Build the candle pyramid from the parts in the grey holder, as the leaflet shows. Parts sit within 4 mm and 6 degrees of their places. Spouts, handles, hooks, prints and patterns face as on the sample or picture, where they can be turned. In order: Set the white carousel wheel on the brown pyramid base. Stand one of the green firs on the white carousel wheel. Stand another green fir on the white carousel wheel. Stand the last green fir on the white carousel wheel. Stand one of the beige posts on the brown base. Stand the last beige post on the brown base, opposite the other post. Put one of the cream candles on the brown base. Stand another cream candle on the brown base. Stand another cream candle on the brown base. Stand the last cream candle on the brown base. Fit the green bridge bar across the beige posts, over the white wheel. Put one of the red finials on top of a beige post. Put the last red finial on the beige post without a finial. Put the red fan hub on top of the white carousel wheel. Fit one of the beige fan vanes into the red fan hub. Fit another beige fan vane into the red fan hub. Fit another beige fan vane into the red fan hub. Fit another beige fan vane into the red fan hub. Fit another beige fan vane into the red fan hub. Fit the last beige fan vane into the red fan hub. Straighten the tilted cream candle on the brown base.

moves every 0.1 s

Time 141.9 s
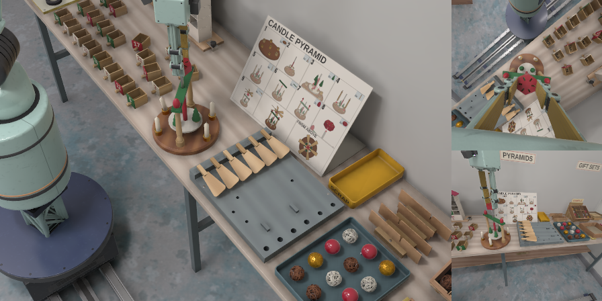C549 R471757554500600500517500598051e376603562

hold
R500501501
R500502501
R500504500
R499504500
R500504500
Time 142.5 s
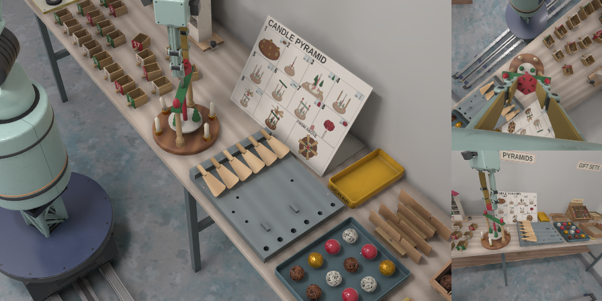C549 R471759555500600500517500598051e377604562

R500504500
R500506500
R500509500
R500510500
R500511500
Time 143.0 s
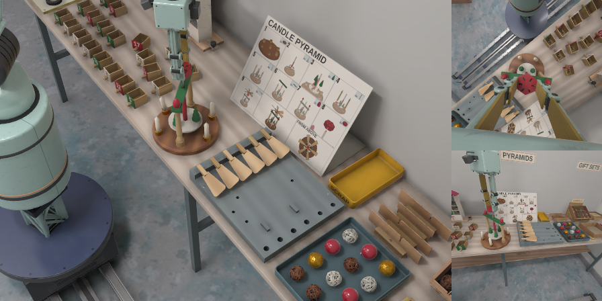C549 R471762555500600500517500598051e379604562

R500511500
R500511500
R500510500
hold
R500506500
R500502500
R500501500
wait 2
R500501500500500500510
